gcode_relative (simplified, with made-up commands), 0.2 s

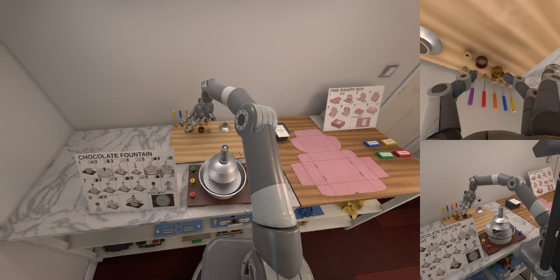R 817 253 140, 22 22 -95, -58 81 5, 57, tips 0 -41 176, 30 117 163, 0 39 178, -30 123 159. Base. Camera 21 160 782, 70 3 -71, 4 -100 0

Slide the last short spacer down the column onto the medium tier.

G91 G1 X28.5 Y3.4 Z-25.3 A0.1 B-1.2 C3.4 S57.9
M100 (index) 0.0 -1.0 0.8
